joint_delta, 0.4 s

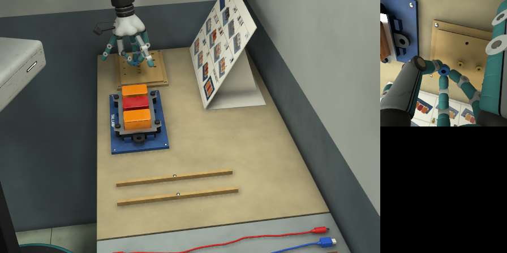R joints -68 45 93 -14 46 11, 311 508 85, 15 -12 -98, 39 92 -6, 18, tips 0 -16 146, 107 -35 135, 10 14 146, -10 14 147, -101 -33 138. Torso joints 770. Base. Camera 881 -985 901, -21 80 -57, 97 23 -3

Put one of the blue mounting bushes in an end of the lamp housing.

R552460580487522700485t500503499i500500500m498498499r501497499l498499499 B500500500
